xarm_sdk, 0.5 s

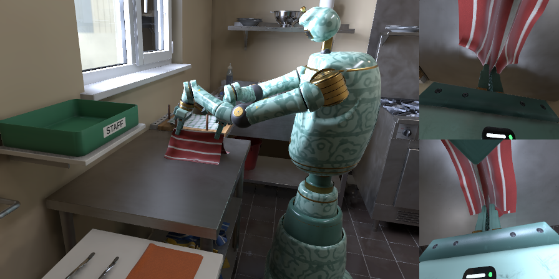R 469 75 972, 29 0 -96, -1 -100 -1, 4. L 652 76 973, 30 0 -95, 1 100 0, 3. Base. Camera 205 1318 1413, 22 -91 -34, -97 -24 3
right.set_servo_cartesian([468.9, 74.5, 972.4, -179.6, -17.0, -0.4])
right.set_gripper_position(31)
left.set_servo_cartesian([651.7, 76.3, 973.0, -179.8, 17.3, 179.6])
left.set_gripper_position(27)
base.move(0.0, 0.0, 0.0)

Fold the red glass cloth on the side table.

right.set_servo_cartesian([446.5, 86.5, 1033.7, -177.6, -16.6, -1.0])
right.set_gripper_position(15)
left.set_servo_cartesian([628.5, 86.7, 1033.9, -181.8, 17.1, 179.1])
left.set_gripper_position(15)
